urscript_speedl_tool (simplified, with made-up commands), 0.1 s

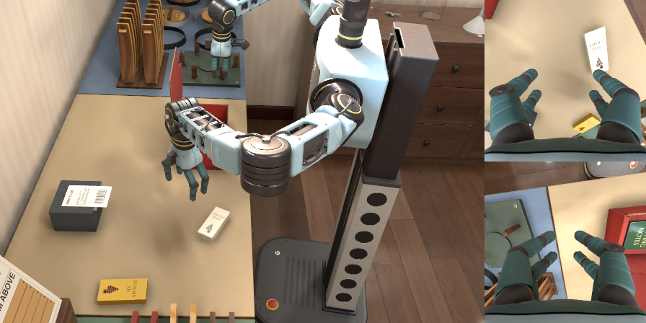R -28 841 1425, 1 100 9, -8 9 -99, 26, tips 19 -21 131, 19 21 131, -19 21 131, -19 -21 131. L -101 857 889, 0 100 1, 70 1 -71, 79, tips 19 48 131, 19 -48 131, -19 -47 131, -19 48 131. Base. Camera 1803, 3 66 75, 100 -5 0

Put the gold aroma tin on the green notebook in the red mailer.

right: speedl(in_tool([0.000, 0.000, 0.000, 0.00, 0.00, 0.00]), a=5)
right: rq_move(196)
right: set_thumb([0.000, 0.000, 0.000])
right: set_index([0.000, 0.000, 0.000])
right: set_middle([0.000, 0.000, 0.000])
right: set_ring([0.000, 0.000, 0.000])
left: speedl(in_tool([-0.228, 0.109, 0.002, 0.05, 0.07, 0.60]), a=5)
left: rq_move(72)
left: set_thumb([0.000, 0.000, 0.000])
left: set_index([0.000, 0.000, 0.000])
left: set_middle([0.000, 0.000, 0.000])
left: set_ring([0.000, 0.000, 0.000])
set_base([0.000, 0.000, 0.00])
